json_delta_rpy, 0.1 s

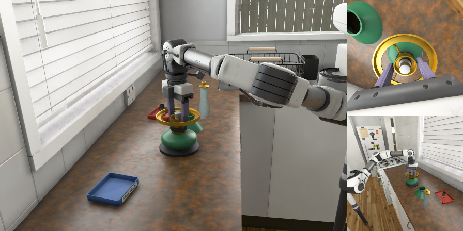R 739 -4 115, 0 0 -100, -72 70 0, 62. Base. Camera 573 1006 513, 16 -92 -36, -99 -16 -4

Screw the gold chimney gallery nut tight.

{"arm": {"rotation": {"roll": 0.1, "pitch": 0.0, "yaw": 11.1}}}
